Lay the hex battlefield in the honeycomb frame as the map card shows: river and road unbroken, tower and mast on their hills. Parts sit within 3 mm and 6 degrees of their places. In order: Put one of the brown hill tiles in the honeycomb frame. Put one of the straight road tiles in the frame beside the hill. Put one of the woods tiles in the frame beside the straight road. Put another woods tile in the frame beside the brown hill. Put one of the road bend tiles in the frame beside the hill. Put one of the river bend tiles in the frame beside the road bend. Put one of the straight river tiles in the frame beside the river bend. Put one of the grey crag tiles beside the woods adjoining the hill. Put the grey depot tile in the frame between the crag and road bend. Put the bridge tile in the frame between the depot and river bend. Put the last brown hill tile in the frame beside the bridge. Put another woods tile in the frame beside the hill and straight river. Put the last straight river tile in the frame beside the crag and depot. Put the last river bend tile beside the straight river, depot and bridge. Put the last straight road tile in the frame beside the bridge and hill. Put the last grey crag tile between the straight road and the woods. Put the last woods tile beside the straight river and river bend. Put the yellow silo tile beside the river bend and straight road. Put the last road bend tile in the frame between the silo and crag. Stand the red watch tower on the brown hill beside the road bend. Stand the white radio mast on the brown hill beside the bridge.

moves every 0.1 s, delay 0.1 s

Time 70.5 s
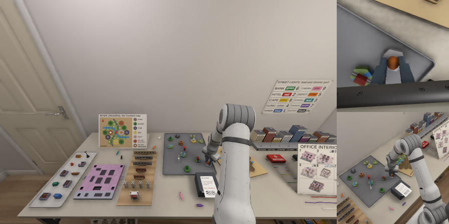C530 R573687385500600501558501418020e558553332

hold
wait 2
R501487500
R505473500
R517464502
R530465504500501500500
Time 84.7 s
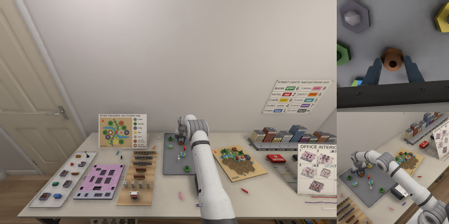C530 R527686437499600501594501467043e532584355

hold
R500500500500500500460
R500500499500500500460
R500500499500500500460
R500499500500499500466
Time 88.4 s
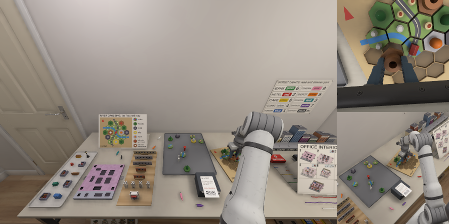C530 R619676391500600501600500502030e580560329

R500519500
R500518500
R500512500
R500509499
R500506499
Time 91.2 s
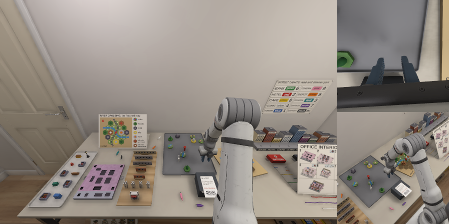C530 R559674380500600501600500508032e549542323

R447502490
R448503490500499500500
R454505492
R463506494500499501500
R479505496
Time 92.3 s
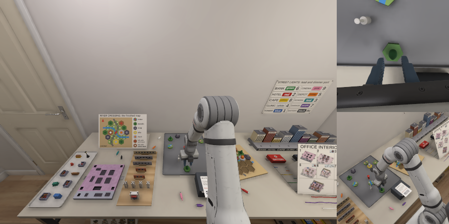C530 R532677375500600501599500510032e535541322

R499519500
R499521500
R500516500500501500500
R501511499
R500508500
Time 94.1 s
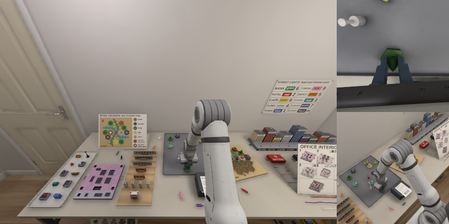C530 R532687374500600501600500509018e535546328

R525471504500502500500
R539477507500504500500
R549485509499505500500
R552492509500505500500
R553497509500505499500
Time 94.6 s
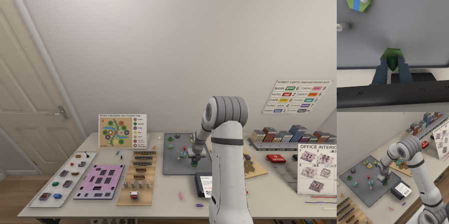C530 R550675378499600501600501504018e546542323

R553500509500506499500
R553501509500506499500
R552500509500506500500
R552500509500506500500
R553501509500505499500
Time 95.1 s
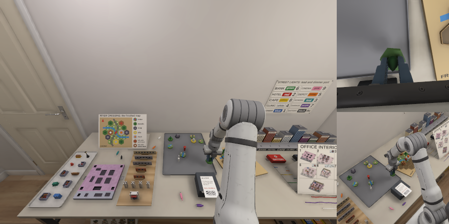C530 R578675383499600501600501493018e560547325

R553502509500505499500
R551502509500504499500
R545503507500503500500
R536503506500502500500
R521502504
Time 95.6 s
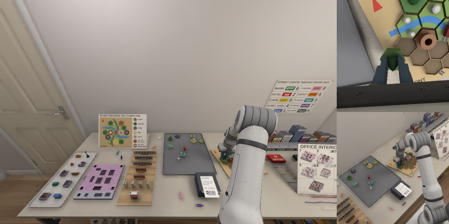C530 R603676387499600500599501486018e573555327

hold
hold
hold
R500509500
R500517500501500499500
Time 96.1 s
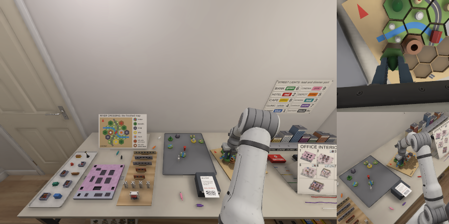C530 R607676388500600501599500485018e574556328

R500518500
R500513499
R500509499
R500507500
R500504501
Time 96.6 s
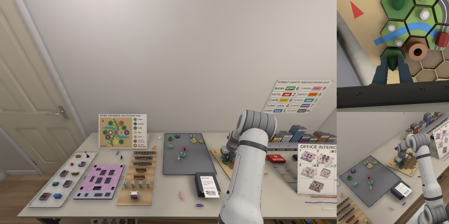C530 R607684388501600501599500485018e576559330

R499502500500500500510
R500501500500500500509
hold
hold
hold
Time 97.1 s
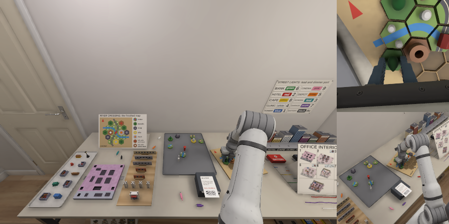C530 R607685388501600501599500485027e576560331

hold
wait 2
R500485500
R498471500500500500525
R488463502
R476467505500501500500
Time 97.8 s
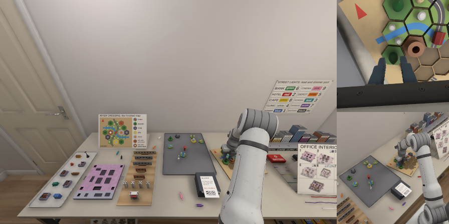C530 R605676389501600502599500486033e573554327

R462477509499502500500
R453488510499503500500
R449496511500503501500
R448499511500503501500
R448500511500504500500
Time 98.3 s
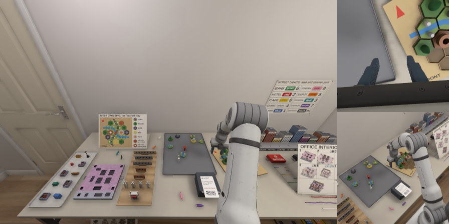C530 R581669394500600501598500481052e559549327

R448500512500505500500
R448500512500504501500
R448500512500504501500
R448501511500504501500
R448501511500504500500
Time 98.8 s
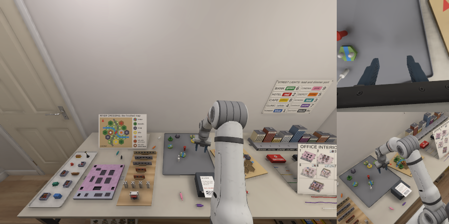C530 R554669400500600501596500473052e546549331

R448503511500504500500
R449504511500503501500
R456507510500502501500
R465508508
R480505505501501500500
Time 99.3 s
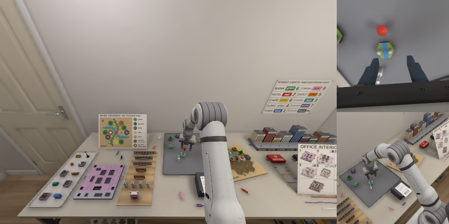C530 R529672405500600500595500468052e534553335

R493501502
hold
hold
R500514500
R501527499500499501500
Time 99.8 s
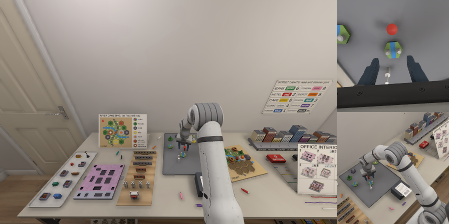C530 R528674406500600501595500468052e533554336

R501531499
R500525500
R500517500
R500511500
R500505500
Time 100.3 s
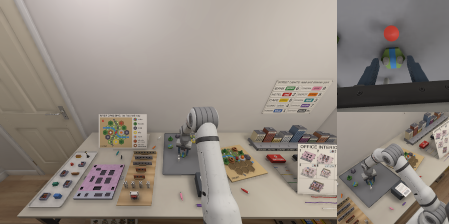C530 R528686405499600501595501468052e533560341

R500502499
R500501500
R500501500500500500460
R500500500500500500460
R500499500500500500460
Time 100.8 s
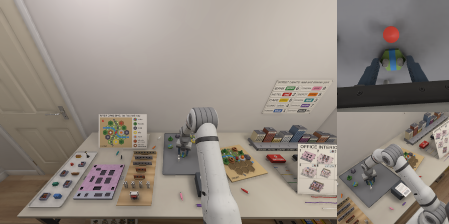C530 R528687405499600501595501468042e533561341

R500499500500500500460
R500500500500500500490
R500500499500500500490
R500500500500500500490
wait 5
R502484499500501500500
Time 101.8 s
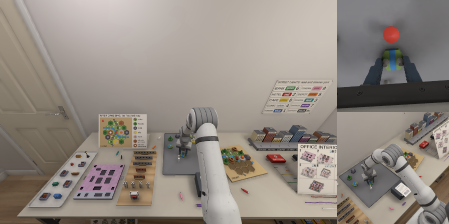C530 R528687405499600501595501468038e533561342

R507469499500502500500
R519460497500505500500
R532462494499508500500
R544472493499511500500
R551484492500512500500
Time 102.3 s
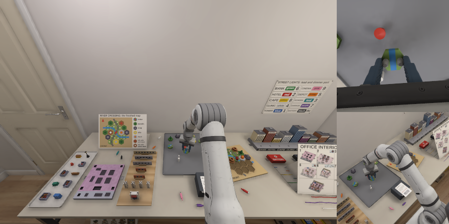C530 R538671404499600501592501460038e539551333

R555494492500513499500
R556497492500513499500
R556499491500514500500
R556500491500515500500
R556501491500515499500
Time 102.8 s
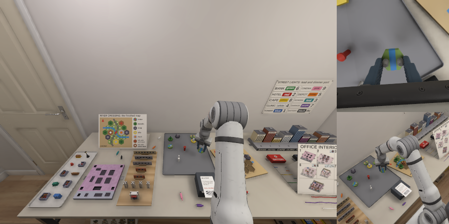C530 R564668400499600501581501441038e551549330

R556500491500515499500
R556499492500516500500
R556500492500516500500
R556501491499515500500
R556500491499515499500
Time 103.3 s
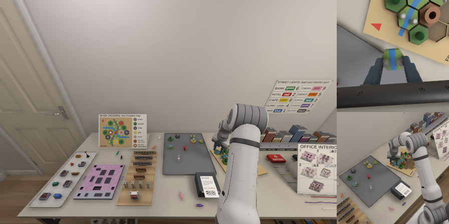C530 R596669395499600501559501419038e569553328

R556499491500515499500
R555500491500514499500
R555501491500513500500
R555503492500513500500
R555505492500512500500
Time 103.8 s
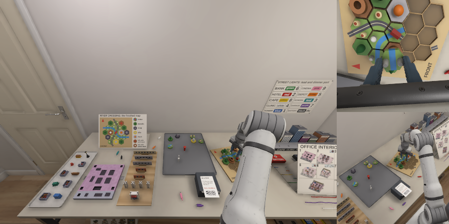C530 R626669391499600501536501407038e584561326

R554507492500510499500
R547511493500507499500
R537513494500505499500
R521509496
hold
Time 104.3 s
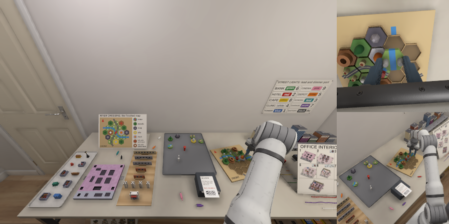C530 R650674387500600500522500402038e596572326

hold
hold
R500511501
R500522501501500500500
R500524500
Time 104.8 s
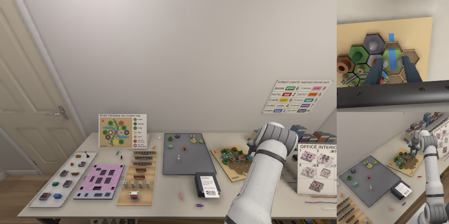C530 R650677388500600501522500402038e597574327

R500518500
R499512500
R500508500
R500505499
R500503500500500500510
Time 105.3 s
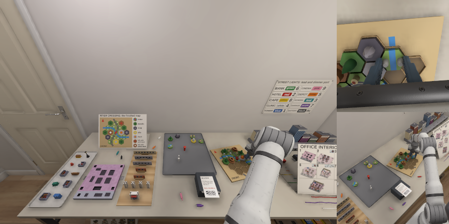C530 R650685388500600501522501402038e598577328

R500501500500500500509
hold
hold
hold
hold
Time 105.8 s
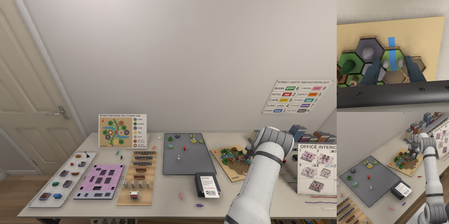C530 R650685388500600501522501402047e598577328

R500486500
R497472501500500500479
R480466505500499500500
R460472510500498500500
R445483515500496500500
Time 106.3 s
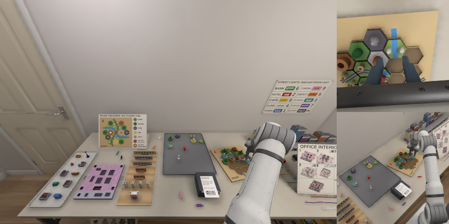C530 R642674390500600501523501403027e591568327

R440492516500495500500
R438498516499495501500
R438499516500494501500
R438500516500493501500
R438500516500493500500
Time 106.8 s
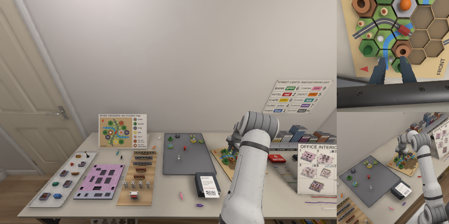C530 R610672398500600501534501406026e575559331

R438500517500493500500
R438499517500493500500
R438499516500493501500
R437499516500492501500
R438500516500492501500
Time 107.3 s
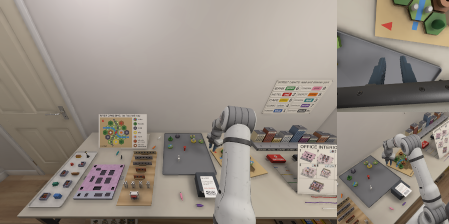C530 R577672406500600501546501411026e558556335

R438500516500492500500
R438500516500493500500
R438499516500493501500
R438500516500493501500
R438500516501493500500
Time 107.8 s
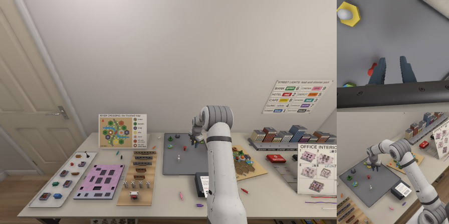C530 R544672415500600501557501418026e541558340

R437503516500494500500
R438505516500494501500
R441510516500494501500
R445515514500495500500
R456520511501497500500
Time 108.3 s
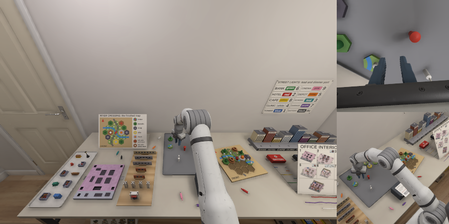C530 R512676423500600500566500425026e525567345

R469521508501498501500
R485513504
R495505502
R500500500500500500500
hold
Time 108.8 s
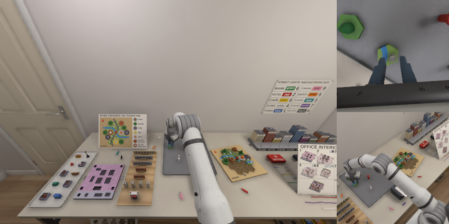C530 R504682425499600501567501426026e520573348

R500500500
R500500500
R500505500
R500511500
R500512500
R500509500
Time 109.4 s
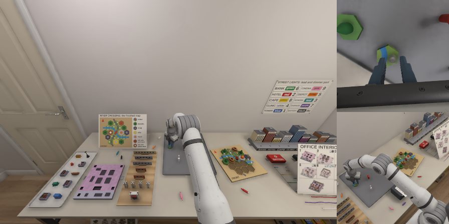C530 R504685425499600501567501426026e520575349

R500504500
R500502500
hold
R500500499500500500474
hold
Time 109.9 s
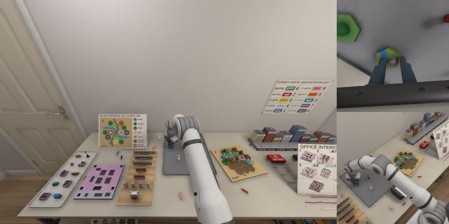C530 R504687425499600501567501426026e520576349

R500500500
hold
hold
hold
hold
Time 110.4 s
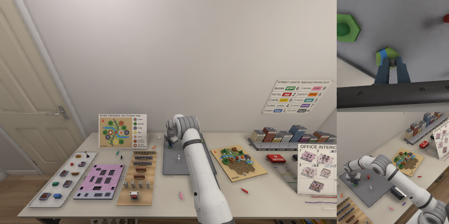C530 R503687425499600501567501426012e520576349

hold
R502486499500501500500
R506471498500502500500
R517461494500504500500
R529463490500506500500
R540473487500507500500
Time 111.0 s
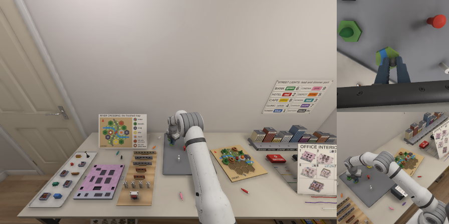C530 R510673423499600501563501422012e524566344

R547484485500507500500
R550493483499508500500
R551497483500509500500
R552499483500510500500
R552500483500510499500
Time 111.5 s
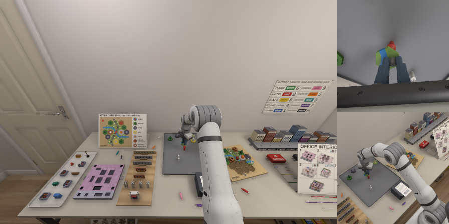C530 R536669415499600501550502414012e537556338

R552500483499511499500
R551500483500511500500
R551499484500511500500
R551499483500511499500
R551500483500511499500
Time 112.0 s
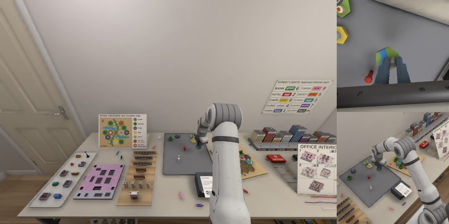C530 R564669406500600501532501405012e551553334

R551500483500511500500
R552499483500511500500
R551500483499511500500
R551500483499511500500
R551500483500510499500
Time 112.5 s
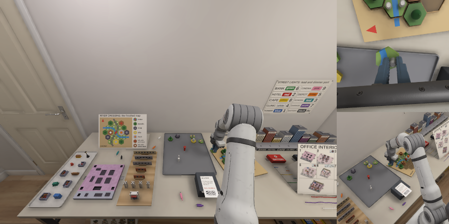C530 R591669397499600501512501401012e565553329

R552500483500510499500
R551500483500510500500
R551502483500509500500
R551503483500508499500
R551504483500508499500
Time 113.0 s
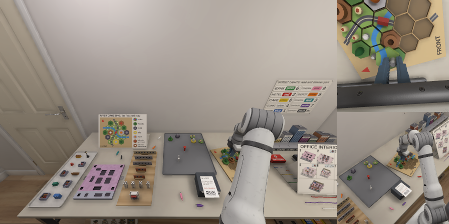C530 R618670388500600501495501400012e578555325

R549507484500507500500
R543511486500505500500
R533513489500503500500
R519508494500502499500
hold
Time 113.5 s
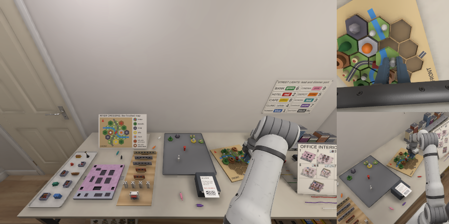C530 R637675382499600501487501401012e590562323

R500499500
hold
R500502500
R499510500
R499519500
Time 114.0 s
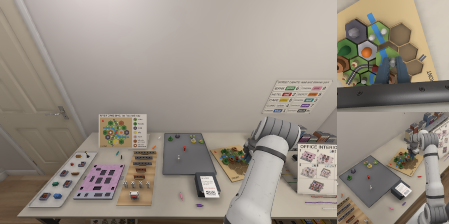C530 R638676382500600501486501401012e590563324

R500521500
R500517500
R500511500
R500508500
R500504500
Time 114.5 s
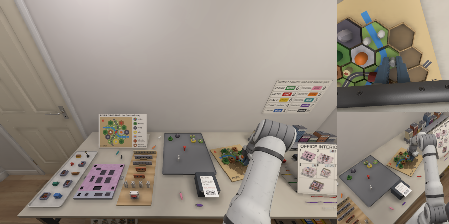C530 R638685382500600501486501401012e592567326

R500502500500500500510
R500501500500500500509
hold
hold
hold
